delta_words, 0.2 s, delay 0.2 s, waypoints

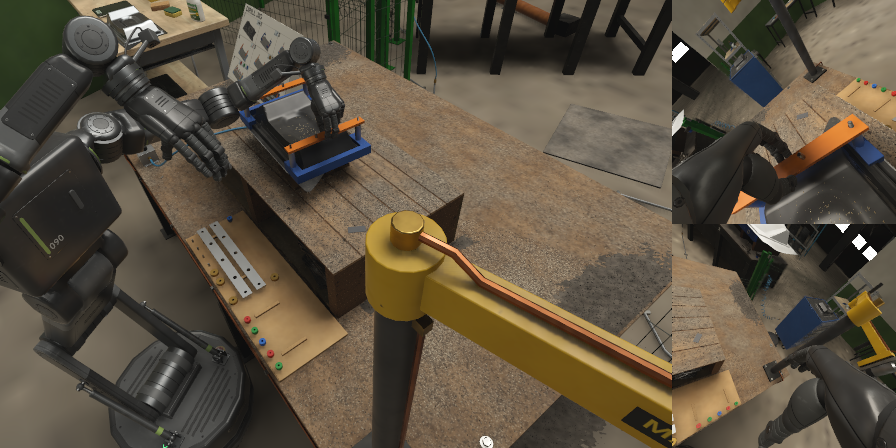R -271 452 595, -1 100 0, 94 0 -33, 96, tips 15 -12 123, 21 106 124, 4 106 125, -13 107 122, -28 104 102. L -68 704 1026, 1 100 -1, -52 1 85, 23, tips 15 -27 124, 22 -64 125, 6 -64 125, -10 -43 56, -22 -42 51. Base. Camera 1090, -4 73 69, 100 5 0

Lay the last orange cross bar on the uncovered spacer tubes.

R right 0 tipaway 0 L right 1 down 1 near 2 tipnear 1 close 14t502477493i499513496m499510496r500500499l501501501 B500500500
